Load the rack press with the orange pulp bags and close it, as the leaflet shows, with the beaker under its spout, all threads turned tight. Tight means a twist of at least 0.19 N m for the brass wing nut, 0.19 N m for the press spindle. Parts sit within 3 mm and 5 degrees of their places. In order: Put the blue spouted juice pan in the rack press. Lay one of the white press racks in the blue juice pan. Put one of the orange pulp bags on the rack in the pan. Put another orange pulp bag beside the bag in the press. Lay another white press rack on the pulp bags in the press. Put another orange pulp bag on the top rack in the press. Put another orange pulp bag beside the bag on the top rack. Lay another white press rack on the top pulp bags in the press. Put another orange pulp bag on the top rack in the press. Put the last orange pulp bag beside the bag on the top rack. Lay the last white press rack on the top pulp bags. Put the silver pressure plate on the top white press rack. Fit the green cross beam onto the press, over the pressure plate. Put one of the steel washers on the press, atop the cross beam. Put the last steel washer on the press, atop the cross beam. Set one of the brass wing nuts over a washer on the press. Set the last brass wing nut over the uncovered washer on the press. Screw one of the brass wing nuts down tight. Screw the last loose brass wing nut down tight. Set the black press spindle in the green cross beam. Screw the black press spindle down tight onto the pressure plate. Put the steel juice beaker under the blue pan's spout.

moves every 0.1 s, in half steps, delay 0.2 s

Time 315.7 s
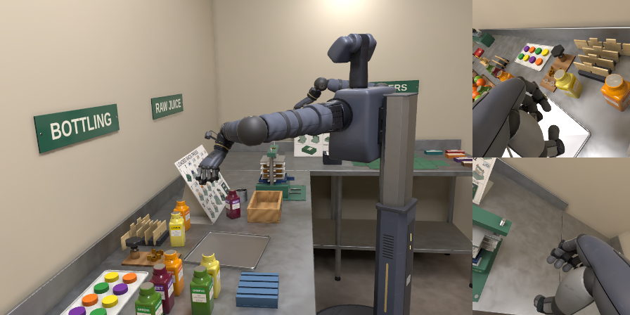C512 R580563751500600500410500543052t515513624i521580625m504580625r487581622l473583609e681528737 L461601585497600503559500581012t517472607i517434608m506456574r490460566l478461560e506542529

L454520404497450495500
L455526407497452497500
L455534409499468498500
L455542413498482499500
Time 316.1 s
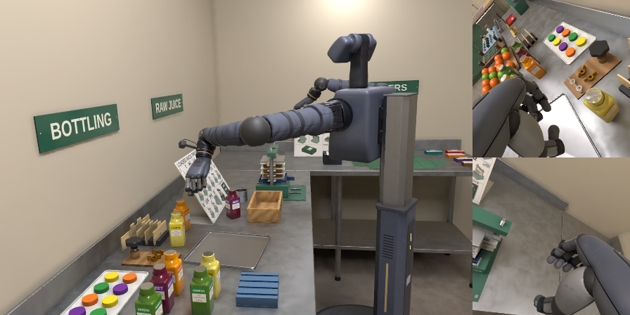C512 R580564751500600500410500543052t515513624i521580625m504580625r487581622l473583609e681528737 L452604566500600501530499596012t517472607i517434608m506456574r490460566l478461560e507542527

L457552416
L456562424
L460576440
L462588459e479516529
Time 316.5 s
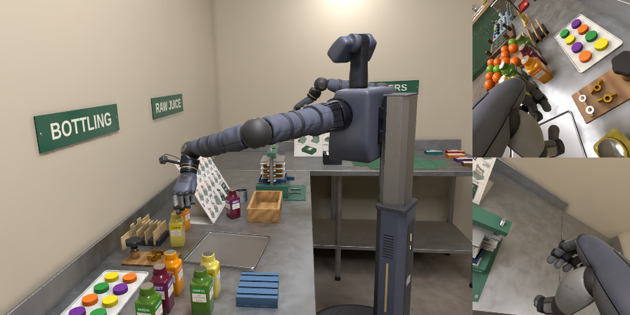C512 R580564751500600500410500543052t515513624i521580625m504580625r487581622l473583609e681528737 L442614548501600500517500599012t517472607i517434608m506456574r490460566l478461560e508543526

L466596488
L470592508
L486562512
hold
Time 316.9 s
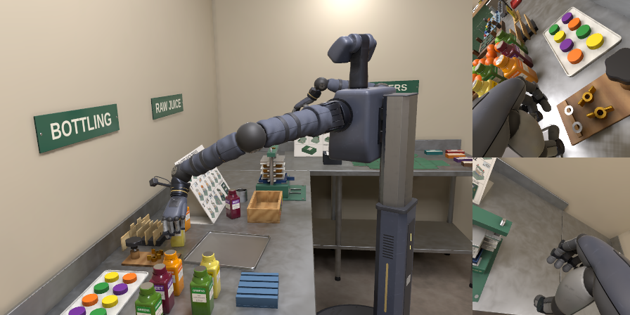C512 R580564751500600500410500543052t515513624i521580625m504580625r487581622l473583609e681528737 L434636541501600500517500598012t517472607i517434608m506456574r490460566l478461560e502550535

L502500501
hold
hold
hold
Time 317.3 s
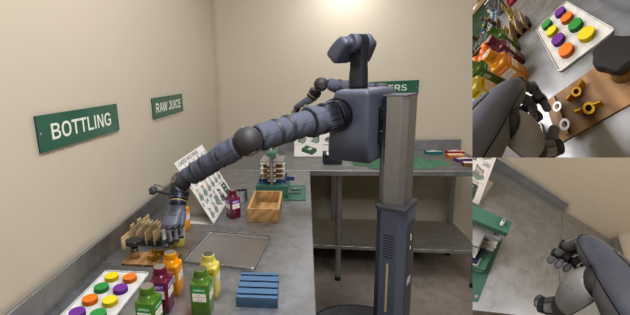C512 R580563751500600500410500543052t515513624i521580625m504580625r487581622l473583609e681528737 L434639542500600500518500598012t517472607i517434608m506456574r490460566l478461560e502551537

L499522504496500501500
L499542504489500503500
L501546504
L499538502
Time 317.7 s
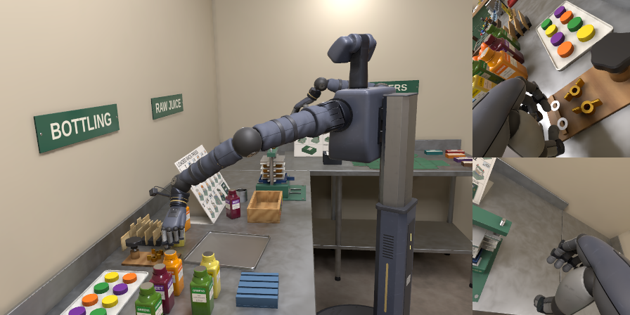C512 R580564751500600500410500543052t515513624i521580625m504580625r487581622l473583609e681528737 L433643542499600496518504598012t517472607i517434608m506456574r490460566l478461560e500554540

L500522500
hold
Lt501496501i501505500
hold
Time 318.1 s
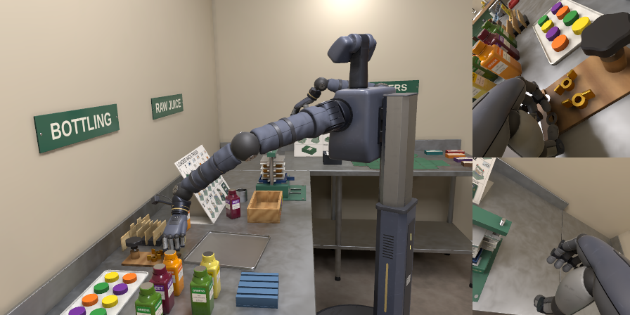C512 R580564751500600500410500543052t515513624i521580625m504580625r487581622l473583609e681528737 L433648542499600495518505598012t517472606i517434608m506456574r490460566l478461560e500556543

Li500505500
Li500505500
Lt500500501i500501500
Lt500500499i500503498m500500499r500500499l501499499
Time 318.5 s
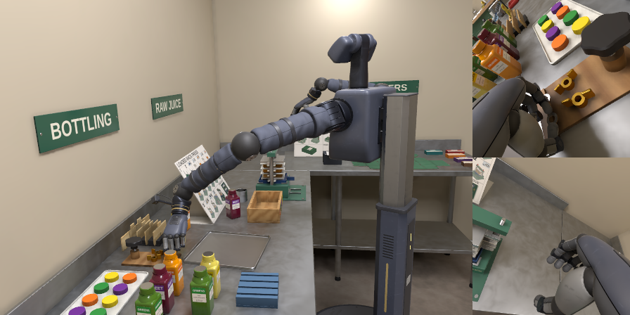C512 R580564751500600500410500543052t515513624i521580625m504580625r487581622l473583609e681528737 L433648543499600495518505598006t517469606i518439608m506456574r490460566l478461560e500556543

Lt501498498i501504497m500500497r500500497l501500497
hold
Lt501497499i501505498m500500497r500500497l501500497
Lm500500497r500500497l501500497
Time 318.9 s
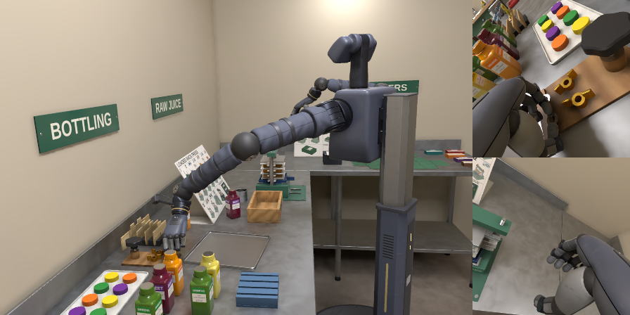C512 R580564751500600500410500543052t515513624i521580625m504580625r487581622l473583609e681528737 L433648543499600495518505598006t517469606i518439608m506456572r490460564l479461557e500556543

Lt500497499m500500497r500500497
Lm500500497r500500497l500500498
hold
L499500496m500500497r499499498l500499499
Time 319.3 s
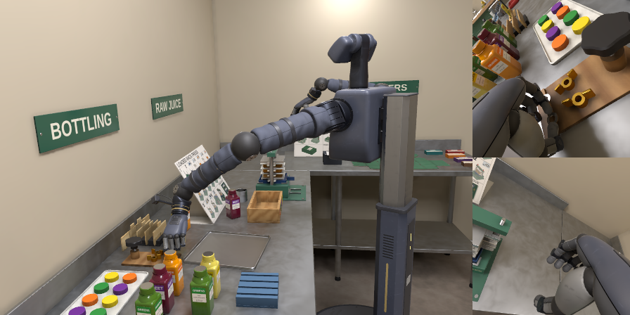C512 R580564751500600500410500543052t515513624i521580625m504580625r487581622l473583609e681528737 L433648543499600495518505598006t518469606i518439608m506456569r491460561l479461555e500556543

L499492496
L499482498
L500470500m500499498r500499499l500499499
L502470501t500499499i501504499m500499499
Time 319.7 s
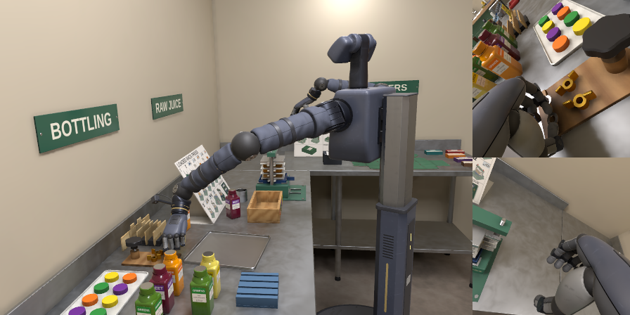C512 R579564751500600500410500543052t515513624i521580625m504580625r487581622l473583609e681528737 L433646542499600495518505598006t518469606i518439608m506456566r490460559l479460553e500555542

Lm500500501r500499500
L500496500r500499501l500500501
Li500504498m500501502
Lm500500502r500500501l500501502
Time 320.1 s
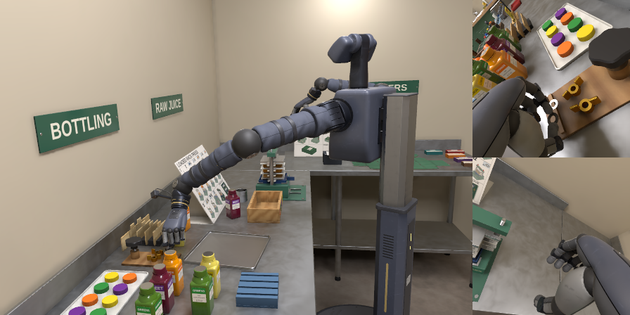C512 R580564751500600500410500543052t515513624i521580625m504580625r487581622l473583609e681528737 L434642542499600495518506598006t518469607i519439609m506456566r490459558l479459553e501553540

L504476493
L512434481
L524406484
L534402504
